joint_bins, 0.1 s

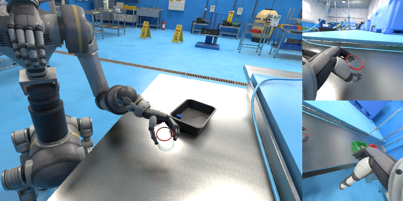R joints 136 16 -84 116 -96 97 -82, 493 59 324, 0 0 -100, 100 0 0, 81, tips 13 -10 103, 18 89 104, 3 90 105, -11 90 102, -24 88 86. L joints 23 12 9 119 -16 -63 77, 636 357 80, 76 -9 -65, -32 -91 -25, 46, tips 13 -10 104, 17 -67 105, 4 -70 105, -10 -70 102, -23 -65 91. Torso joints 202. Camera 1003 96 461, -77 42 -48, 44 89 7

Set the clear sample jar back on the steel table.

128 128 128 128 128 128 128 255 128 128 128 128 128 128 128 128 128 128 128 128 128 128 128 131 124 120 124 116 128 149 97 128 128 128 128 128 128 128 128 128 128 128 128 128 128 128 128
